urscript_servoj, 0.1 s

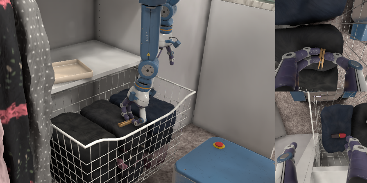R joints 93 -24 69 1 -22 -66, 522 -36 391, 0 0 -100, 0 100 0, 126, tips 0 -75 146, 12 74 147, -12 74 147. L joints 72 -6 72 40 14 -43, 453 208 250, 19 11 -98, -97 14 -17, 8, tips 0 15 130, 12 -10 131, -12 -10 131. Torso joints 620. Camera -292 1040 915, 59 -68 -44, -73 -68 6
servoj([1.6154, -0.4218, 1.2107, 0.0173, -0.3810, -1.1604]) # right
rq_move(0) # right
set_thumb([0.000, -0.075, 0.146]) # right
set_index([0.012, 0.074, 0.147]) # right
set_middle([-0.012, 0.074, 0.147]) # right
servoj([1.2526, -0.0960, 1.2481, 0.7025, 0.2517, -0.7482]) # left
rq_move(238) # left
set_thumb([0.000, 0.015, 0.130]) # left
set_index([0.012, -0.010, 0.131]) # left
set_middle([-0.012, -0.010, 0.131]) # left
set_torso([0.620])

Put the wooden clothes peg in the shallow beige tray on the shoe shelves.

servoj([1.6150, -0.4217, 1.2103, 0.0159, -0.3810, -1.1591]) # right
servoj([1.2990, -0.1012, 1.3145, 0.6345, 0.2734, -0.6500]) # left
rq_move(255) # left
set_thumb([0.000, 0.013, 0.128]) # left
set_index([0.012, -0.008, 0.130]) # left
set_middle([-0.012, -0.008, 0.130]) # left
